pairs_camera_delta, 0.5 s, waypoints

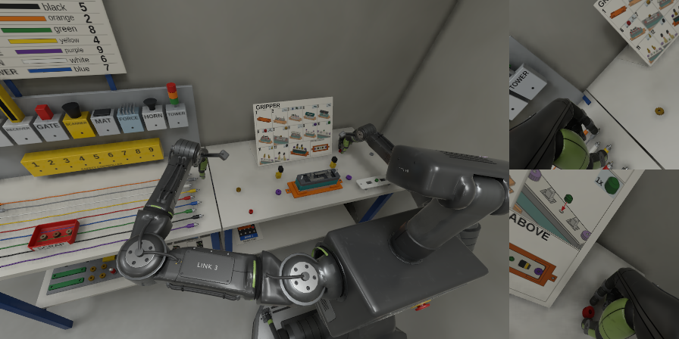R 477 -112 1253, -5 69 72, -10 -72 69, 11, tips 15 28 125, 15 65 125, 6 43 74, -10 40 66, -21 39 60. L -191 8 857, -7 69 72, 3 73 -69, 14, tips 15 -26 125, 15 -68 125, 7 -43 74, -10 -40 66, -21 -39 59. Base. Camera 815, 7 -69 -72

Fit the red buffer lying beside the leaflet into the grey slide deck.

R: position x=+0 y=+2 z=+2 grip=-8 thumb thumb_x=+0 thumb_y=+6 thumb_z=+0 index index_x=+0 index_y=-4 index_z=+0 ring ring_x=+0 ring_y=+0 ring_z=+0 little little_x=+0 little_y=+0 little_z=-1 | L: position x=+0 y=+0 z=+0 grip=-1 thumb thumb_x=+0 thumb_y=+1 thumb_z=+0 index index_x=+0 index_y=+0 index_z=+0 middle middle_x=+0 middle_y=+0 middle_z=+0 ring ring_x=+0 ring_y=+0 ring_z=+0 little little_x=+0 little_y=+0 little_z=+0 | base forward=+0 left=+0 turn_left=+0.0
